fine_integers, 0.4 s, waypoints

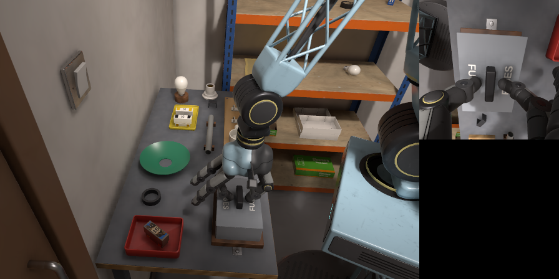R 385 172 96, 2 0 -100, 91 41 2, 28, tips 0 -26 175, 30 109 169, 0 26 178, -30 117 164. Camera 244 669 676, 33 -71 -62, -89 -45 3
38525,17181,9617,17026,26205,196,2776,0,-2556,17531,3034,10931,16862,0,2550,17777,-3034,11699,16353

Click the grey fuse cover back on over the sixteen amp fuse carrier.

38289,17092,13387,17025,26204,198,4832,0,-3794,17553,3034,12404,15743,0,3611,17778,-3034,12443,15702
